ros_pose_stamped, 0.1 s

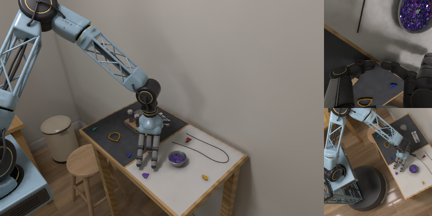R 614 -110 14, 0 0 -100, -83 -56 0, 12, tips 0 -19 158, 30 123 159, 0 16 160, -30 125 157. Base. Camera 93 -757 766, 56 62 -55, 72 -70 -5
pose: {position: {x: 0.6138, y: -0.1102, z: 0.0136}, orientation: {x: 0.884, y: -0.467, z: -0.002, w: 0.001}}
gripper: {position: 0.0122}
thumb: {thumb_x: 0.0000, thumb_y: -0.0190, thumb_z: 0.1577}
index: {index_x: 0.0303, index_y: 0.1228, index_z: 0.1588}
middle: {middle_x: 0.0000, middle_y: 0.0165, middle_z: 0.1602}
ring: {ring_x: -0.0303, ring_y: 0.1250, ring_z: 0.1568}
base: {forward: 0.0000, left: 0.0000, turn_left: 0.000}

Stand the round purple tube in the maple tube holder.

pose: {position: {x: 0.6139, y: -0.1101, z: 0.0074}, orientation: {x: 0.884, y: -0.467, z: -0.002, w: 0.001}}
gripper: {position: 0.0120}
thumb: {thumb_x: 0.0000, thumb_y: -0.0188, thumb_z: 0.1585}
index: {index_x: 0.0303, index_y: 0.1252, index_z: 0.1564}
middle: {middle_x: 0.0000, middle_y: 0.0166, middle_z: 0.1601}
ring: {ring_x: -0.0303, ring_y: 0.1245, ring_z: 0.1564}
